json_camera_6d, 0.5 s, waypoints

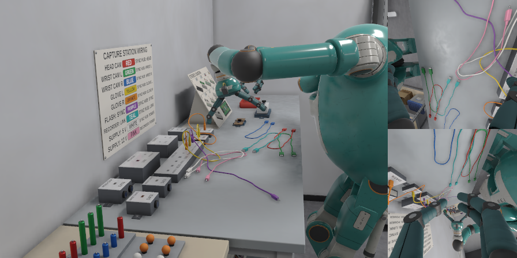R 258 -176 1835, -6 82 -56, 91 -19 -38, 19, tips 0 -19 146, 12 17 146, -12 17 147. L 152 -37 1454, 30 94 16, -92 24 31, 126, tips 0 101 126, 12 -102 129, -12 -102 128. Base. Camera 1275, -3 -97 -24
{"right": {"position": [0.258, -0.176, 1.835], "rotation": [0.420, 0.532, 0.735, 0.906, -0.193, -0.377], "gripper": 0.019, "thumb": [0.000, -0.019, 0.146], "index": [0.012, 0.017, 0.146], "middle": [-0.012, 0.017, 0.147]}, "left": {"position": [0.152, -0.037, 1.454], "rotation": [-0.256, 0.236, -0.938, -0.920, 0.237, 0.310], "gripper": 0.126, "thumb": [0.000, 0.101, 0.126], "index": [0.012, -0.102, 0.129], "middle": [-0.012, -0.102, 0.128]}, "base": [0.000, 0.000, 0.000]}

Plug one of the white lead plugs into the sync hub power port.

{"right": {"position": [0.258, -0.176, 1.834], "rotation": [0.420, 0.531, 0.736, 0.906, -0.193, -0.378], "gripper": 0.019, "thumb": [0.000, -0.019, 0.146], "index": [0.012, 0.018, 0.147], "middle": [-0.012, 0.018, 0.147]}, "left": {"position": [0.152, -0.037, 1.453], "rotation": [-0.255, 0.237, -0.937, -0.920, 0.238, 0.311], "gripper": 0.126, "thumb": [0.000, 0.103, 0.125], "index": [0.012, -0.102, 0.129], "middle": [-0.012, -0.102, 0.128]}, "base": [-0.004, 0.081, -0.002]}
